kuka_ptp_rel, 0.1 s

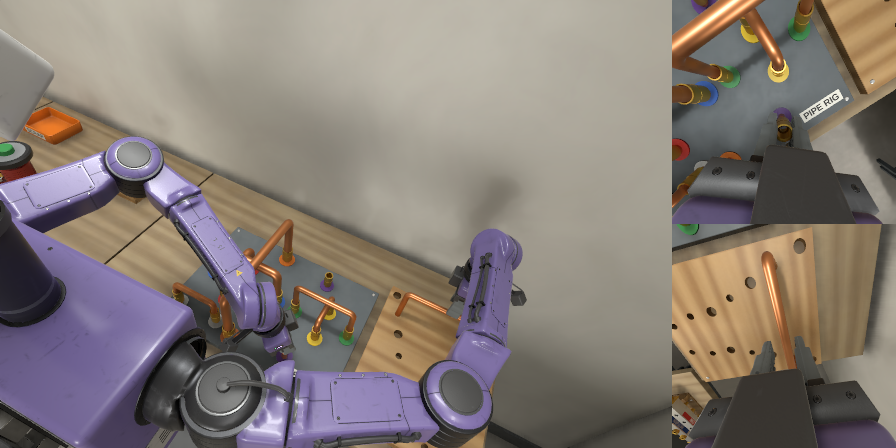R joints 88 70 89 69 -56 -106 -54, 531 -541 1011, -1 1 -100, 100 -5 -1, 31. L joints 97 -18 71 95 -83 -73 94, 298 -219 944, 22 -22 -95, -71 -71 -1, 21. Torso joints 825. Base. Camera -39 -369 1741, 66 18 -73, 40 -91 14

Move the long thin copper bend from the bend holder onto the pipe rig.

R: PTP_REL {A1 -0.01, A2 0.12, A3 0.06, A4 -0.04, A5 0.00, A6 0.18, A7 -0.46}
L: PTP_REL {A1 -0.06, A2 -0.11, A3 -0.02, A4 -0.10, A5 -0.02, A6 -0.03, A7 0.03}
L: GRIP(0.3)
